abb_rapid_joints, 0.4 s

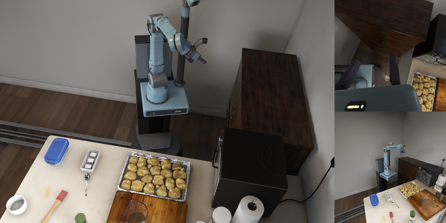R joints -14 -8 -2 92 19 99 58, 362 207 535, 4 78 -63, 97 12 21, 72. Torso joints 564. Base. Camera 1583 -199 1497, -67 12 -73, 14 99 4
MoveAbsJ [-13.9,-8.1,-2.4,92.1,18.7,99.2,57.6], vmax, fine, tool0;
g_MoveTo 72.0;
Set_torso [564.1];
Set_base [0.0,0.0,0.0];

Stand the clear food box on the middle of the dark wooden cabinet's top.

MoveAbsJ [-8.9,-11.6,-8.4,101.9,27.7,94.4,54.8], vmax, fine, tool0;
